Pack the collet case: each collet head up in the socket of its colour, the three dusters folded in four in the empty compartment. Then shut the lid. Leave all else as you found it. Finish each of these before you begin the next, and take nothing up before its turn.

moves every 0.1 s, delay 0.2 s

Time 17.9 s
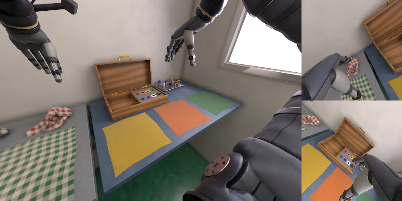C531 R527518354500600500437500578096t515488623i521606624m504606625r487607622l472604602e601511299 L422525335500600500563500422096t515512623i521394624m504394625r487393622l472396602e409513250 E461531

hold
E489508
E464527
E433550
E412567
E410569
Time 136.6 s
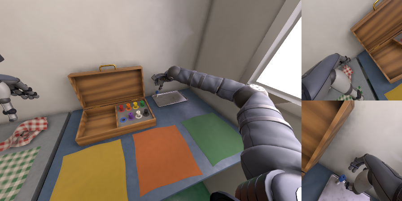C537 R513591415490596527468471590033t515523624i523571625m507571626r490541566l479539560e588555328 L395554316500600500534500406096t515512623i521394624m504394625r487393622l472396602e368530224 E480537

R500512501e500504500
R499506500
hold
hold
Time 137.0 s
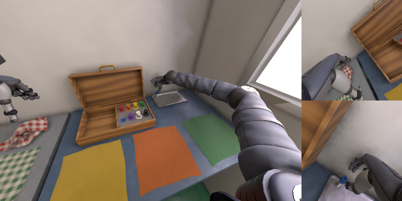C537 R513598417490596528468471590033t515523624i523571625m507571626r490541566l479539560e587557329 L394555316500600500534500406096t515512623i521394624m504394625r487393622l472396602e368531224 E480537

R500500499
hold
R500503500
R500506501
R500509501
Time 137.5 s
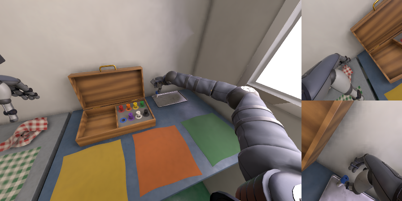C537 R513598417490596528468470590033t515523624i523571625m507571626r490541566l479539560e587557329 L395555316500600500534500406096t515512623i521394624m504394625r487393622l472396602e368531224 E480537

R500511500
R500513500
R500512501
R500509501
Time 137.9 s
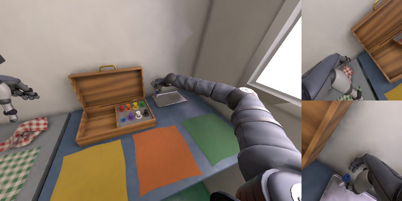C537 R513603417490596528468470590033t515523624i523571625m507571626r490541566l479539560e586560329 L395555316500600500534500406096t515512623i521394624m504394625r487393622l472396602e368531224 E480537

R500506501
R500504501
hold
Rm499502500
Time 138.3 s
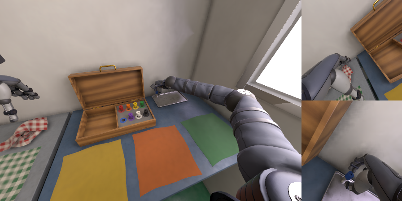C537 R513606417490595528468470590033t515523624i523571625m507570625r490541566l479539560e586561329 L395555316500600500534500406096t515512623i521394624m504394625r487393622l472396602e368531224 E480537

hold
Rt500504500i500497501m500496500
Rt500505500i500490500m500495500
Rt500505500m500495500
R500500500t500505500i500494500m500495500
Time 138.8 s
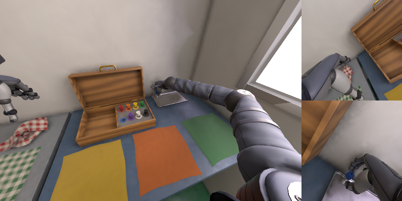C537 R513606417490595528468470590027t515526624i523568626m506567626r490541566l479539560e586561329 L395555316500600500534500406096t515512623i521394624m504394625r487393622l472396602e368531224 E480537

Rt500502500i500497500m500495500
Rt500504499i500498499m500499499r500500499
Rt501505499i499497499m500499499r500500497l501500497
Rt501504499m500501499
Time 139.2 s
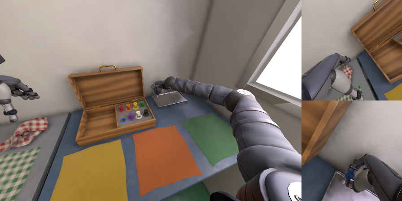C537 R513606417490596528468470590019t515528625i524562626m506562625r490541566l479539560e586561329 L395555316500600500534500406096t515512623i521394624m504394625r487393622l472396602e368531224 E480537

Rt501506499i499496499m500498500r500500497
Ri500495499r500500497l500500498
Rl500500498
Rt501507498i500495499m500498499r500500497l500500498
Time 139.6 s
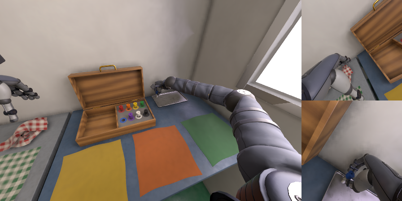C537 R513606417490596528468470590019t515529624i523563625m506562625r490541563l479539557e586561329 L395555316500600500534500406096t515512623i521394624m504394625r487393622l472396602e368531224 E480537

Rt501508498i499494499m500497499r500500497l500501498
R500499500t501509498i499494498l500501498
R500495500i499493498m500497499r500501498l500501498
R500489500t501509498r499501498l500501498
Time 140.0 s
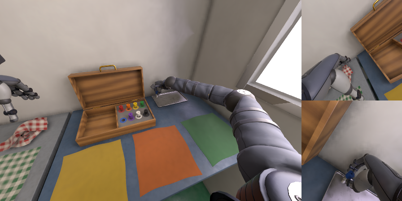C537 R513606417490596528468470590017t515529624i524562626m506561625r490540559l479540554e586561329 L395555316500600500534500406096t515512623i521394624m504394625r487393622l472396602e368531224 E480537

R500482499t501510498
R500478499r500501498l500501498
R500472500t502511497m500497499
R500469498t503512497i498493498m500496499r500501499e501484499
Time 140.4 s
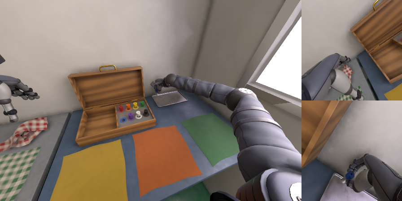C537 R513600417490595528468470590017t514529625i524561625m506561625r490541557l478541552e587558329 L395555316500600500534500406096t515512623i521394624m504394625r487393622l472396602e368531224 E480537

R500467492r499501499
R499469484
R498479474
R497492466t501510497i499494498m500498498
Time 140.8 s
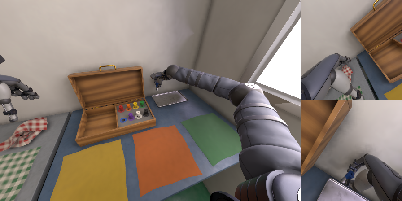C537 R513586414490595528468470590016t515530625i524561626m506560625r490543556l478542551e588552328 L395555316500600500534500406096t515512623i521394624m504394625r487393622l472396602e368531224 E480537

R496498462
R496499461t501509498m500498499
R492500461t502511497i499493498m500497499
R487500463t502512497e505498497
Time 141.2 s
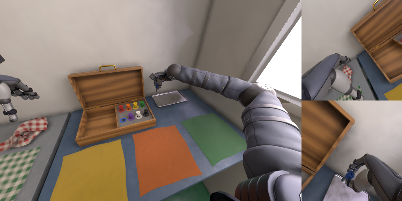C537 R511584400490595528469470590017t515530624i524561625m506561624r490543556l478542551e593552325 L395555316500600500534500406096t515512623i521394624m504394625r487393622l472396602e368531224 E480537

R480500467e494494503
R474500471
R471500472t503512497
R471500473
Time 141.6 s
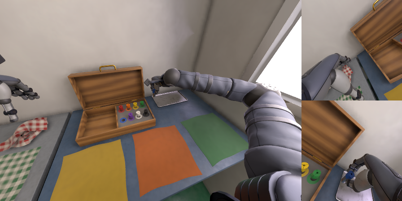C537 R503584384490595528469470590016t515530624i524561626m507561624r490543556l478542551e594551325 L394555316500600500534500406096t515512623i521394624m504394625r487393622l472396602e368531224 E480537

R471500473
R471500474
R471500473e473495511
R471500473e472493510
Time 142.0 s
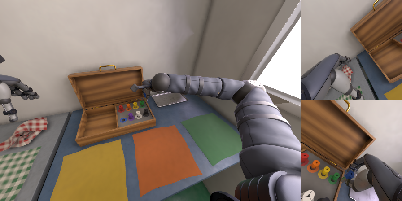C537 R492584373490595528469470590016t515530624i524561626m507561624r490543556l478542551e587550328 L395555316500600500534500406096t515512623i521394624m504394625r487393622l472396602e368531224 E480537

R471499473e470493509
R471499473
R471499473
R471500473
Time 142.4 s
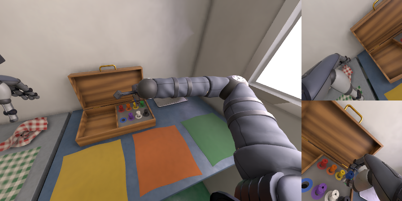C537 R478584360490595528469470590016t515530624i524561626m507561624r490543556l478542551e572548334 L395555316500600500534500406096t515512623i521394624m504394625r487393622l472396602e368531224 E480537

R472501474
R474504477e467496503
R481511482e475501502
R488517488e482507501
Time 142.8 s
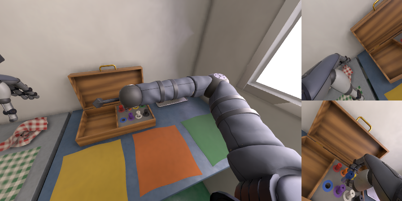C537 R466585349490596528468470590016t515530624i524561626m507561624r490543556l478542551e557547336 L395555316500600500534500406096t515512623i521394624m504394625r487393622l472396602e368531224 E480537

R494520494
R498516499
R500511500
R501507499
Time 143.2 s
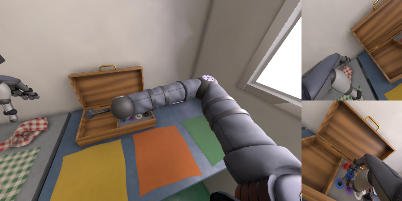C537 R462592346490596528469470590016t515530624i524561626m507561624r490543556l478542551e552551336 L395555316500600500534500406096t515512623i521394624m504394625r487393622l472396602e368531224 E480537

hold
R500501500
hold
hold
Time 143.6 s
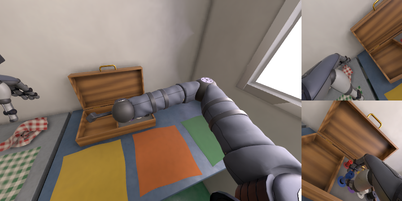C537 R462594346490596528468470590016t515530624i524561626m507561624r490543556l478542551e552552336 L395555316500600500534500406096t515512623i521394624m504394625r487393622l472396602e368531224 E480537

R500500501498500499500
R500501502496500499500
R500502502497500500500
R501503501
R500502500
